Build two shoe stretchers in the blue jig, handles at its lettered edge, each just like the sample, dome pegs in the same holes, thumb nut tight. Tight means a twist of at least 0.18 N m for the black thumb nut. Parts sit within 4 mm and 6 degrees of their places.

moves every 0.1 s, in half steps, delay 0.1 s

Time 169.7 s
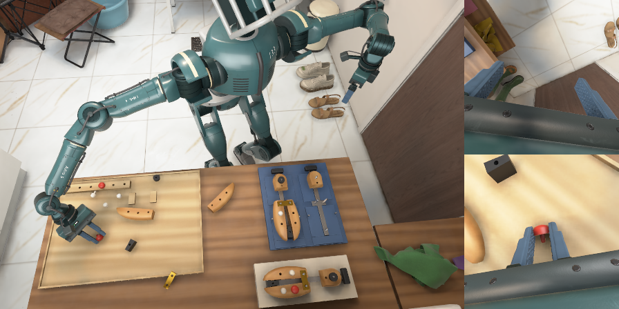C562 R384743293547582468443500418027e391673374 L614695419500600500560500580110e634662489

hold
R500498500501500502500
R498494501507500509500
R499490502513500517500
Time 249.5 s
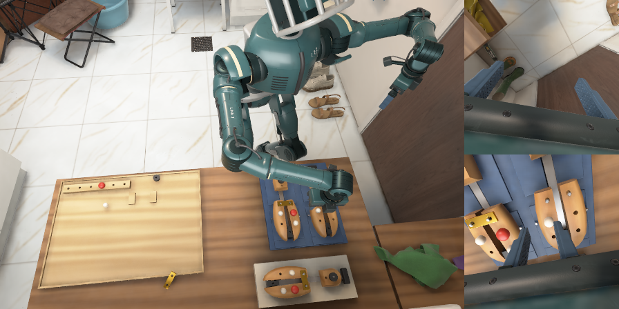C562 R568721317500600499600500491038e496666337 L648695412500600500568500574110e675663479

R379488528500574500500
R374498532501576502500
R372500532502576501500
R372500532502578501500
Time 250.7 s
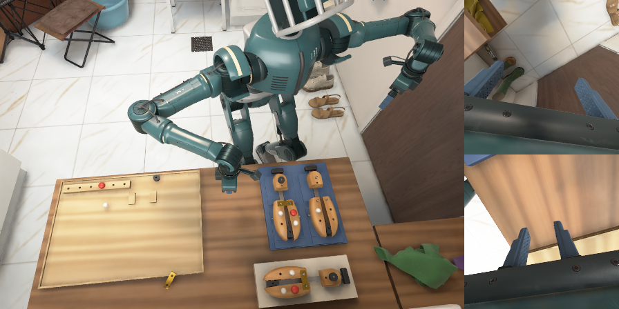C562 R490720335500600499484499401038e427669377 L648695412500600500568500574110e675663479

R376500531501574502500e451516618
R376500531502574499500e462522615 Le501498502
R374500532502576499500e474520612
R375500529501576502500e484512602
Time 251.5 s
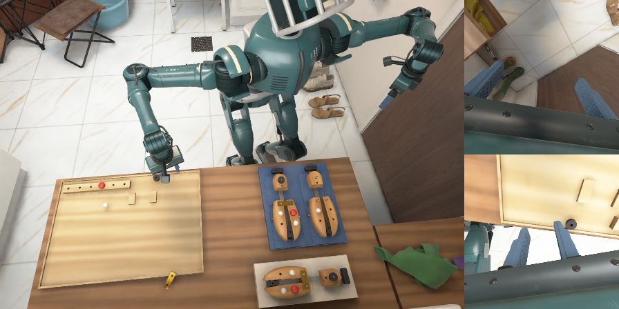C562 R438721348501600500405501469038e418675420 L648695412500600500568500574110e675663479

R409562522499554502500e506510542
R446574513501532502500e503512526
R477566507500514500500e502512508
R496540501
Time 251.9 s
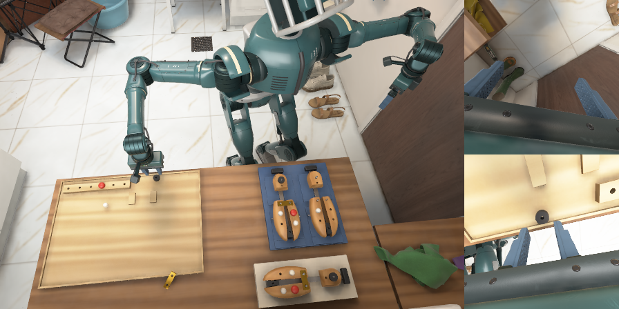C562 R425734351500600501400500495038e418676426 L648695412500600500568500574110e675663479

R500514500
hold
hold
R501516498
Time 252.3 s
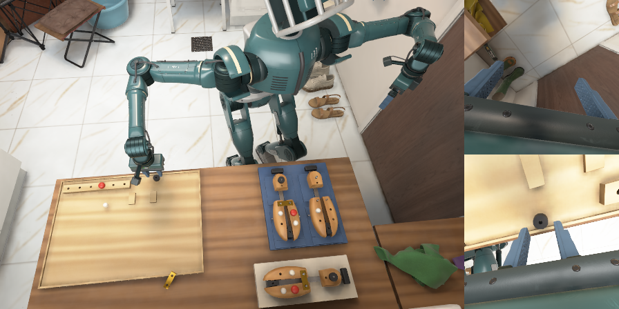C562 R425736351500600500400500495038e418677426 L648694412500600500568500574110e675663479

R501532498
R501538498
R501532498
R502520499
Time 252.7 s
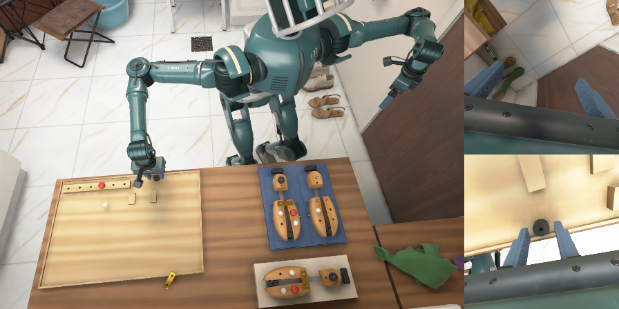C562 R426743350500600500400500495038e418677425 L648695412500600500568500574110e675663479

R500510500
hold
hold
R500500500501500502462
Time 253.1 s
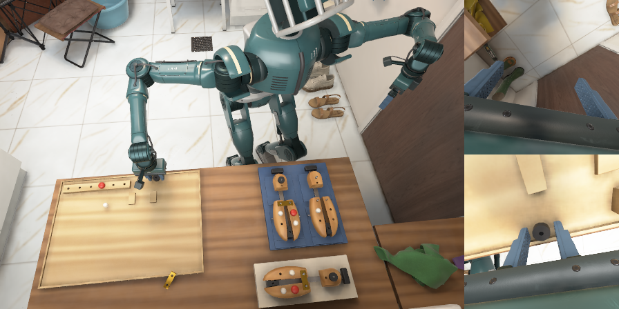C562 R426744350500600500400500495038e418677424 L648695412500600500568500574110e675663479

hold
hold
hold
hold
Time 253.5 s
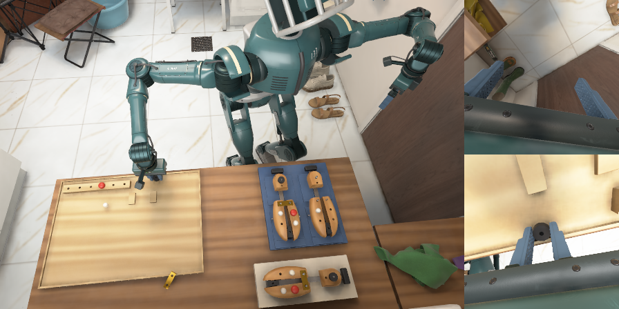C562 R426744350500600500400500495024e418677424 L648695412500600500568500574110e675663479

hold
R500494500
R500468500e500500508
R500442500e501500510
R502430499e500500508
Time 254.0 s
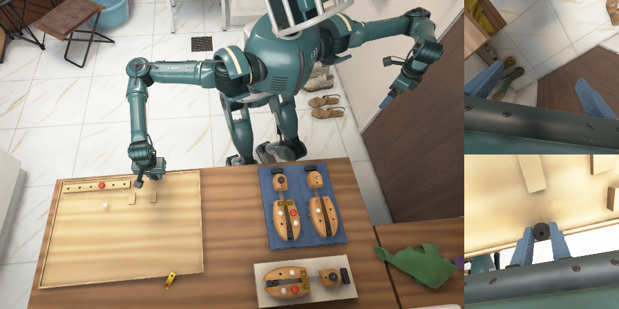C562 R425738350499600500400499495024e418677425 L648695412500600500568500574110e675663479

R502434499
R500460500500500500500
hold
hold
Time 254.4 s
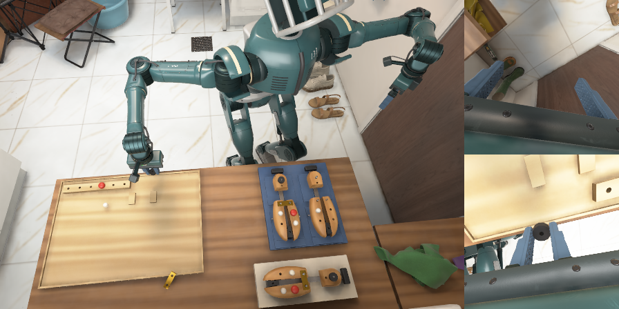C562 R426729350500600500400500495024e418676425 L648695412500600500568500574110e675663479

R500500500
R502494499500498500500
R510472497500492500500
R522450496500482500500
R555452490500454500500e497494476
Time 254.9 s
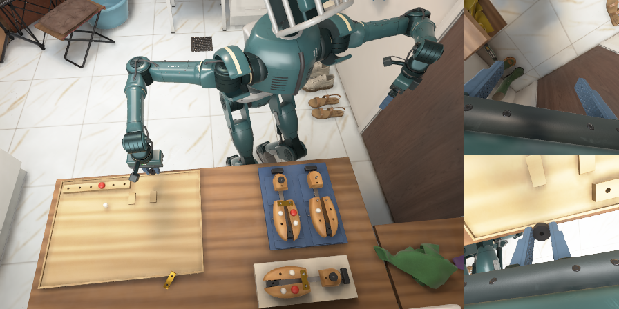C562 R427725350499600500400499491024e418675425 L648694412500600500568500574110e675663479

R589468485502426499500e495496462
R609486479502412499500e495496447
R611496481501410498500e498496440
R610500483501410498500e499496438
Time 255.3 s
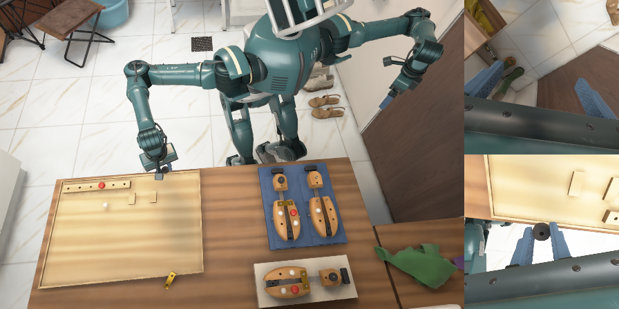C562 R445719347499600500418499443024e418674415 L648695412500600500568500574110e675663479

R610500485499410498500e504492428
R610500485499410498500e510492418
R611502487501408498500
R609502488501408498500
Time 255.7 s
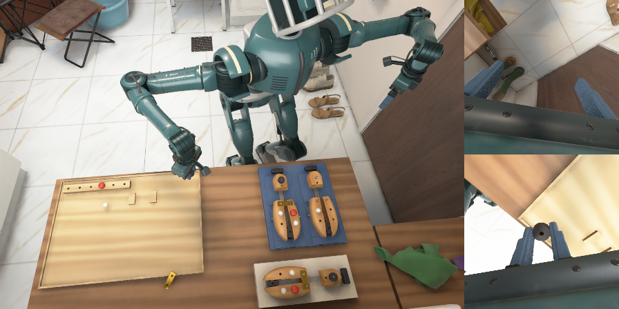C562 R468719344499600500470500404024e419672398 L648695412500600500568500574110e675663479

R609500490499410498500
R609500490499410498500
R610500491499410498500
R610500493499410498500
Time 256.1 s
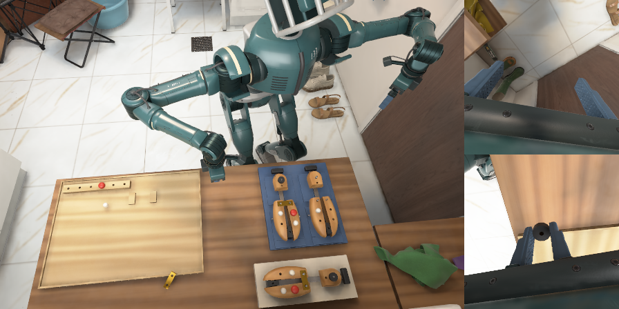C562 R491719342500600500536500407024e427669377 L648694412500600500568500574110e675663479

R609500496502410499500
R610500498502410499500e576482408
R610500500499410498500
R611500502499410498500
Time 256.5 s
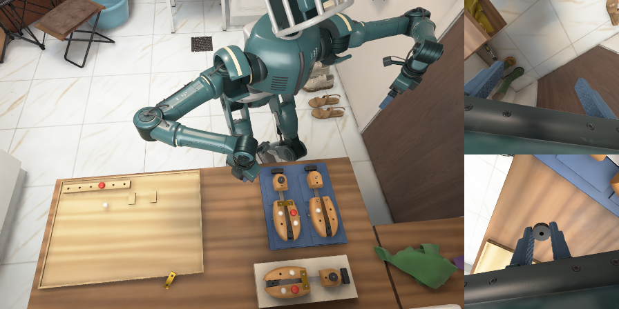C562 R514719341499600500585501448024e443666357 L648694412500600500568500574110e675663479

R609502504499410498500
R609502504501410498500
R610500506501408498500
R610500508499408498500e610492456
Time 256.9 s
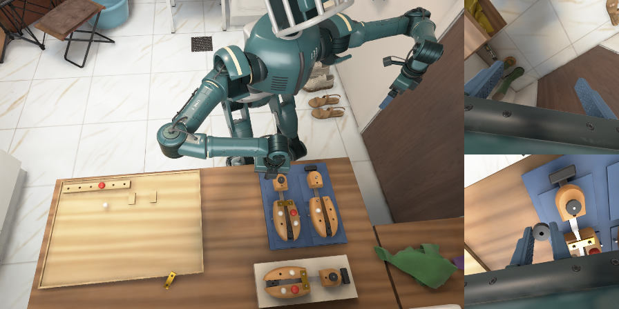C562 R537719342499600500599501510024e465665344 L648694412500600500568500574110e675663479

R610500508499410498500
R610500508499410498500
R609500510499408498500
R609502510499408498500
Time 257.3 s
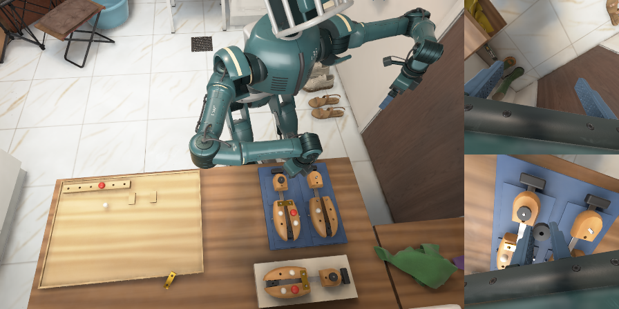C562 R560719344499600500572500569024e488665338 L648694412500600500567500574110e675663478

R605506510499414498500
R577522509499436498500
R545536506499462498500
R517530501499482498500
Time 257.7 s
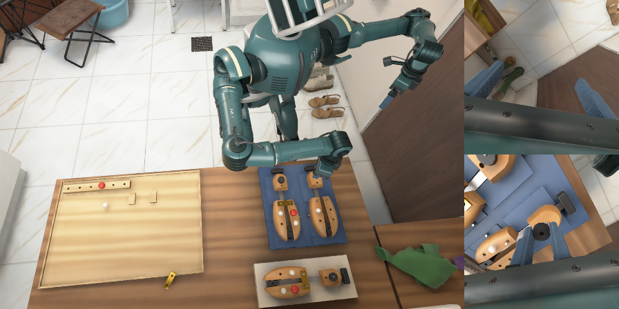C562 R579722347499600500527500596024e505668338 L648695412500600500568500574110e675663478

hold
hold
hold
hold
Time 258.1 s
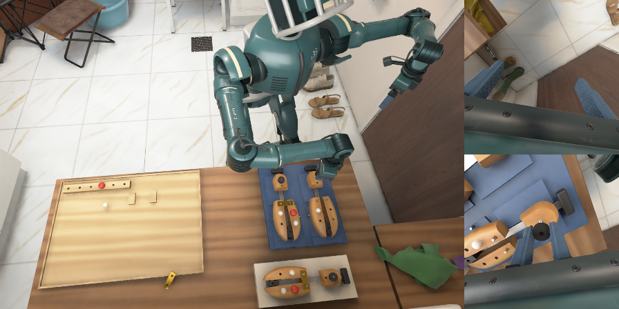C562 R580725347500600500522500598024e505669338 L648695412500600500568500574110e675663478

hold
R500506500
R498514499498502501500
R499518498
R502516499
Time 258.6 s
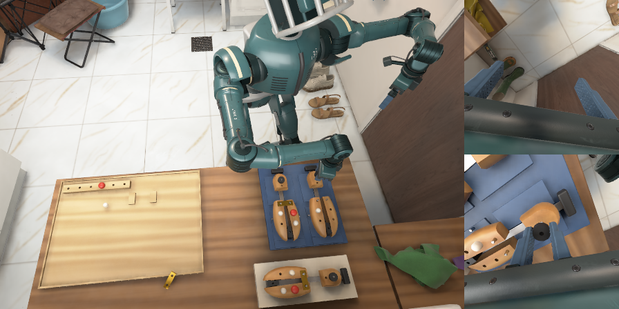C562 R580727346500600499523501597024e505669338 L648695412500600500568500574110e675663478

R502520499
R500524500
R500518500
hold
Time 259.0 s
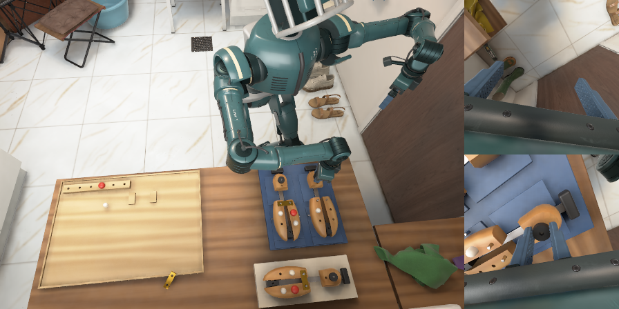C562 R580731346500600499523501597024e506671338 L648694412500600500568500574110e675663478

hold
R500504500500544500500e500494500
R500504500500588500500
R500504500500610500500
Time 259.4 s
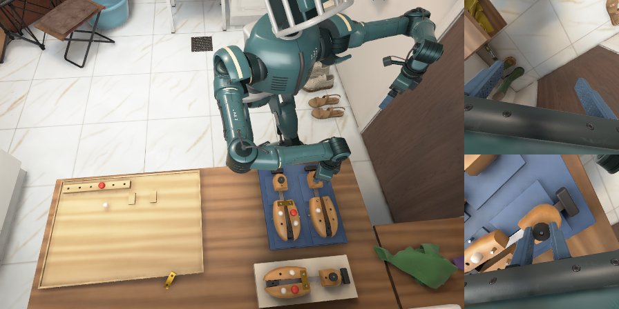C562 R580731346500600499550501587024e506670338 L648694412500600500568500574110e675663479

R500504500500612500500
R500504500500612500500
R500504500500614500500
R500504500500614500500
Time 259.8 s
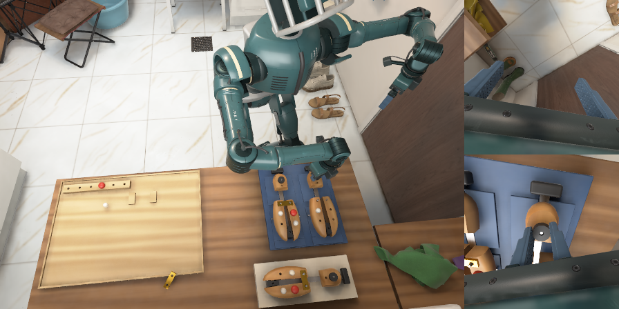C562 R580731346500600499597500524024e505671338 L648695412500600500568500574110e675663479

R500504500500612500500
R500504500500612500500
R500504500500614500500
R500504500501614502500e500498500
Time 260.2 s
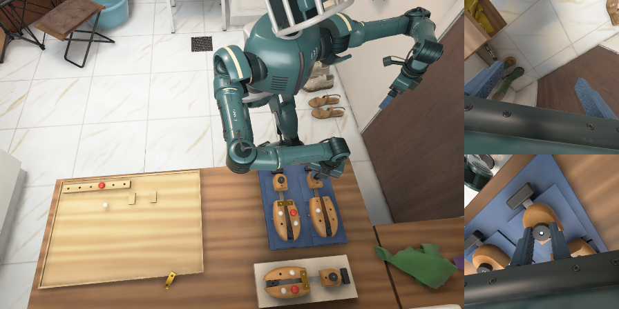C562 R580731346500600499585499447024e505672338 L648694412500600500568500574110e675663479

R500504500501612502500
R500504500500612500500
R500504500500612500500
R500504500500614500500
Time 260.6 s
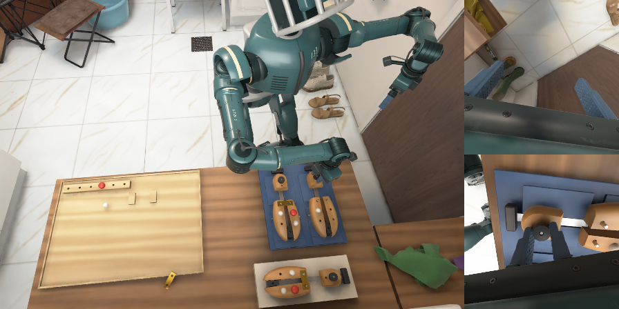C562 R580731346500600499522499402024e505672338 L648694412500600500568500574110e675663479

R500502500498614501500
R500502500500612500500
R500502500500612500500
R500502500500614500500e500498500
